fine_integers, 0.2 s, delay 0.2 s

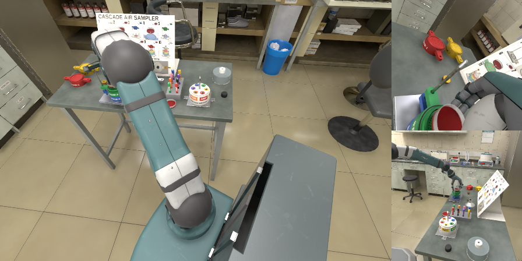R 667 -299 906, 0 0 -100, 89 -46 0, 50, tips 16 12 124, 21 77 125, 4 77 125. Base. Head -60 52. Camera -22 108 1422, 31 -53 -79, -87 -50 0
66710,-29943,90585,26843,16321,-30,4964,1554,1195,12439,2103,7666,12533,448,7652,12534,0,0,0,-10452,9070

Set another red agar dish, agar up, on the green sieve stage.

66714,-29940,89468,26843,16311,-36,3490,1533,1927,12358,2079,7218,12539,451,7413,12491,2,0,1,-10450,9070
